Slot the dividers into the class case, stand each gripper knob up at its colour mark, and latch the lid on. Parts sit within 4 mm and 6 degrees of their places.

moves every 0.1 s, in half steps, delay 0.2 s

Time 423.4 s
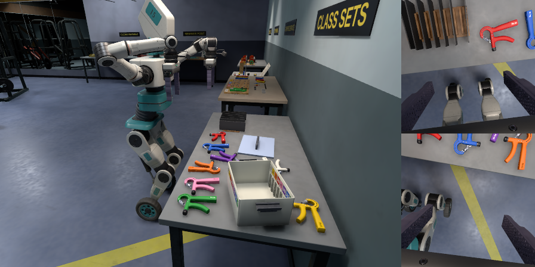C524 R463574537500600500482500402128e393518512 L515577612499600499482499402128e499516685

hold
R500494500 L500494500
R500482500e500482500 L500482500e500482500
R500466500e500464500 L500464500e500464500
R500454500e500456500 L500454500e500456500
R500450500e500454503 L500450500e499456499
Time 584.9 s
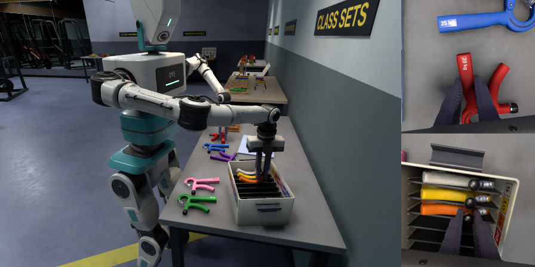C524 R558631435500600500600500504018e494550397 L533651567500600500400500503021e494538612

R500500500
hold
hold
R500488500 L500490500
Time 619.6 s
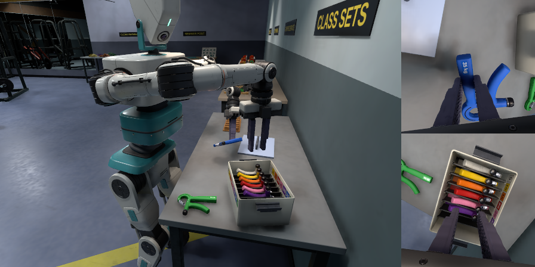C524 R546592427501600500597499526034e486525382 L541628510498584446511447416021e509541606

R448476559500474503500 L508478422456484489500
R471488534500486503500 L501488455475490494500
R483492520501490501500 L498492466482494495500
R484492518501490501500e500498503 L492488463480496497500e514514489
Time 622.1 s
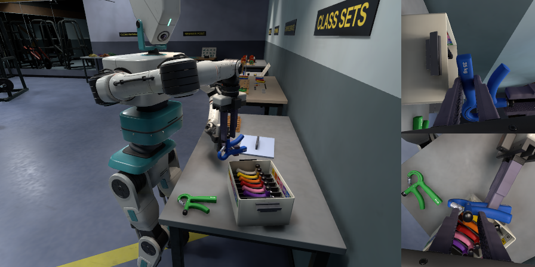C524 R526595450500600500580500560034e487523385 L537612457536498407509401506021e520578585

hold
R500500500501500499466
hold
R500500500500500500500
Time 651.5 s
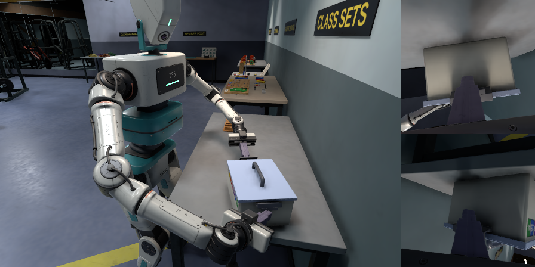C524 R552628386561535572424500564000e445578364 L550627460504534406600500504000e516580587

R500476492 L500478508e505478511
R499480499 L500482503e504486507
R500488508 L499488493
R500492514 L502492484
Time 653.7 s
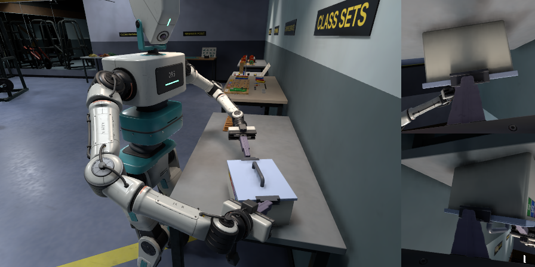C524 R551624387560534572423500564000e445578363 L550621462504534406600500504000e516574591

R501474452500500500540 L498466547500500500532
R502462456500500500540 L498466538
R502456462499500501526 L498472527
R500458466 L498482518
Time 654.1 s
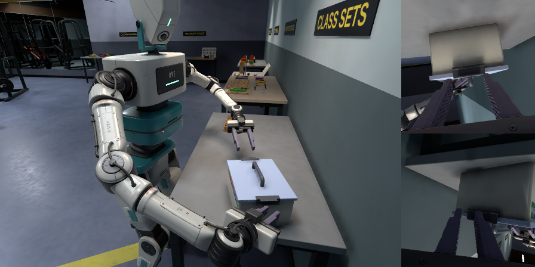C524 R552621378560534573423500564034e449575364 L549616472504534406600500504060e512568598

R500468475 L500490508
R502482484
R502492493
hold
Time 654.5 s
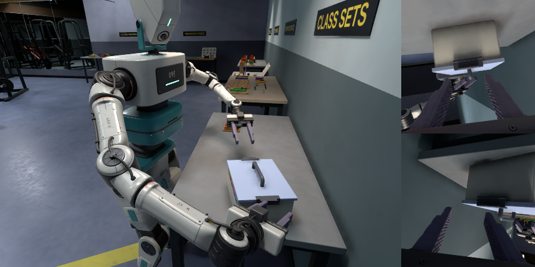C524 R552613371560535572423500564060e451570362 L549611477504534406600500504060e511563601

hold
R500500500
hold
hold
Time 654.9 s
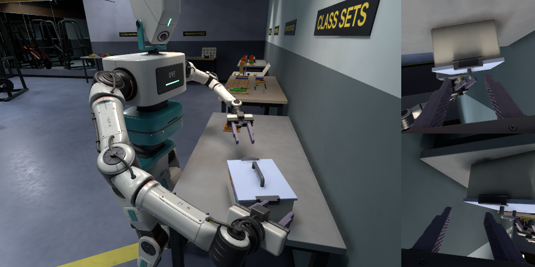C524 R552611370560535572423500564060e451570362 L549611477504534406600500504060e511563601

hold
hold
hold
hold
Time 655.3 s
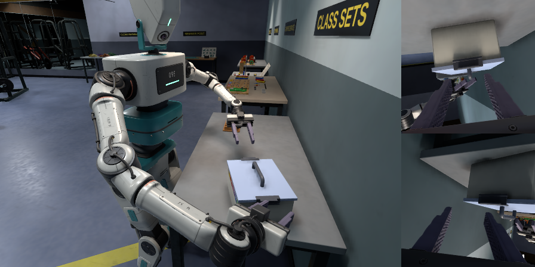C524 R552611370560535572423500564060e451570362 L549611477504534406600500504060e511563601

hold
hold
hold
hold
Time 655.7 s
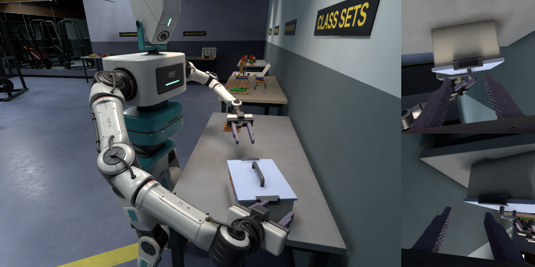C524 R552611370560535572423500564060e451570362 L549611477504534406600500504060e511563601

done
